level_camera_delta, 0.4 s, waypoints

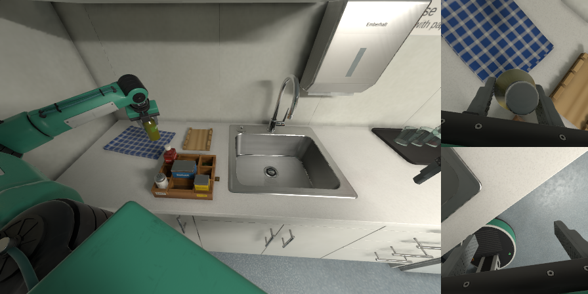R 611 345 213, 0 100 0, 87 0 -49, 110. L -327 375 568, -19 90 40, 90 -1 44, 53. Base. Camera 561, 0 68 74, 100 0 0

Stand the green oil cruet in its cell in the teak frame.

R500500500500500500500 L635475442499530499490 B500500500
